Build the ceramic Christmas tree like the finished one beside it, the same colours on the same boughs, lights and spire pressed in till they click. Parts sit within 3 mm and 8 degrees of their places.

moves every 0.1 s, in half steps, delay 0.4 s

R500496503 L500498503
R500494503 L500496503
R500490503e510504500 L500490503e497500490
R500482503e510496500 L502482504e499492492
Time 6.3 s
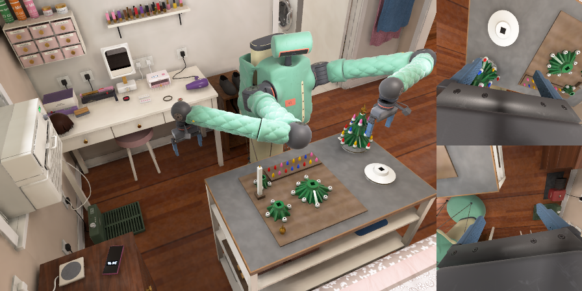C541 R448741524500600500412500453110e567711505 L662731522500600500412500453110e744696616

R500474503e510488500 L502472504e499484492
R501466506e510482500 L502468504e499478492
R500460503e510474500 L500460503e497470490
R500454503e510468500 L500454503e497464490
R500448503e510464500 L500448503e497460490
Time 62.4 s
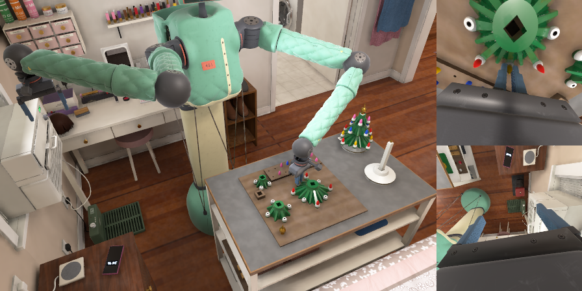C541 R336651483500600500411500454110e456621463 L575788505500600499424500435011e652681591

L498490506
L499474504
L502456507498504499500
L514444521498516499500
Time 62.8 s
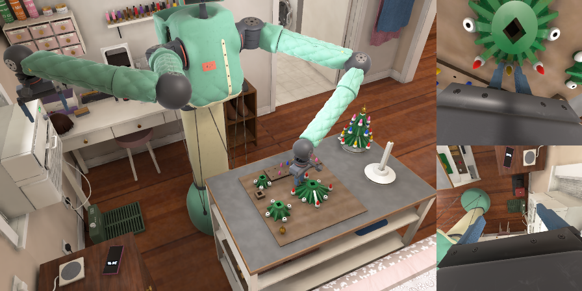C541 R337651482500600501411500454110e456621463 L576788504500600500424500435024e652680591

L526444539500530500500e522458534
L537460555502536501500
L541480565500538500500
L545498573500538500500
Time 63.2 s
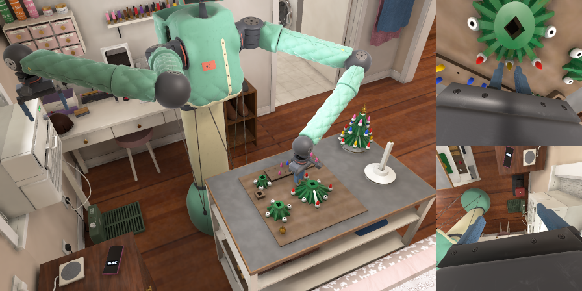C541 R337651483500600500411500454110e455621463 L575785505500600500424500435024e653678592

L546504572500538500500
L546510572500538500500e520488564
L546512569500538500500e516486559
L541516565500536500500
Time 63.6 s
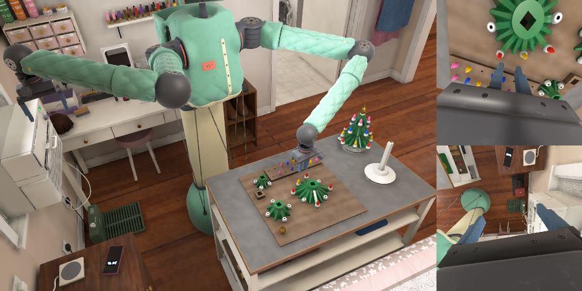C541 R337651483500600500411500454110e455621463 L582776515500600500411500455024e658671603

L537518560501532498500
L527520545500522500500
L514518528
L506512512
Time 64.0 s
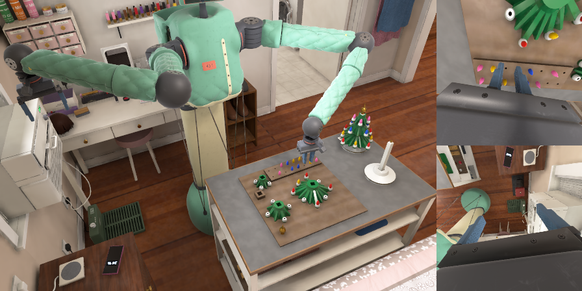C541 R337651483500600500411500454110e456621463 L590777528500600499402499478024e663668619

L500502503501500498500
hold
hold
hold
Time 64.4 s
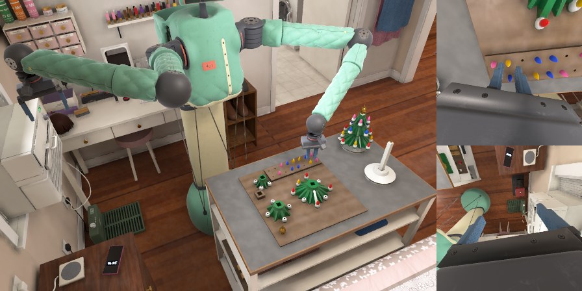C541 R337650483500600500411500454110e456621463 L598782538499600499400499497024e665668629

hold
hold
hold
hold
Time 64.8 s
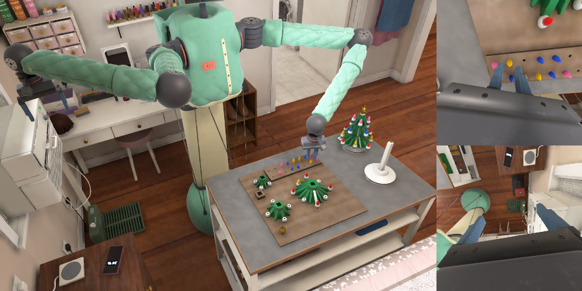C541 R337651482500600500411500454110e456621463 L598783539500600500400500497024e665668628

L497512500
L497526500
L499530502
L500524500
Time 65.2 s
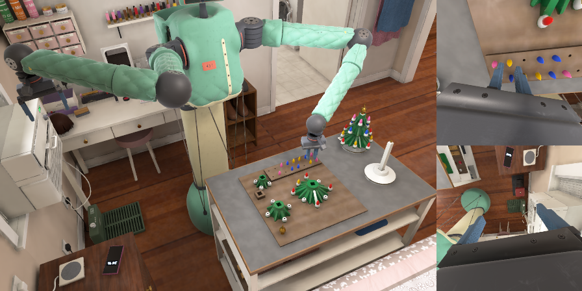C541 R337650483500600500411500454110e456621463 L598783539500600500400500497024e665668628

L499516502
L499508502
L499502502
hold
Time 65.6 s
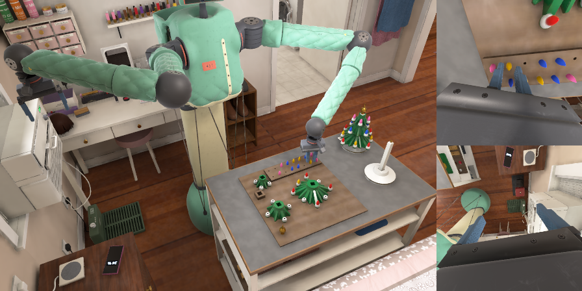C541 R337651483500600500411500454110e456621463 L598788538500600500400500497024e664671627

L499498502500500500476
hold
hold
hold
